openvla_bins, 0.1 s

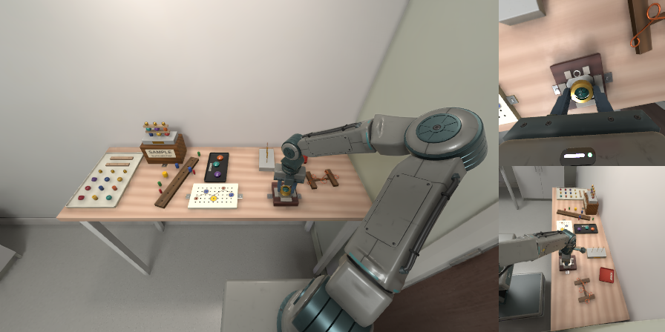R 148 94 808, -1 70 72, 99 12 -11, 43. Head 0 46. Camera 695, 0 -70 -72

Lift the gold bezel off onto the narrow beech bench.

128 128 128 128 128 128 66 128 128
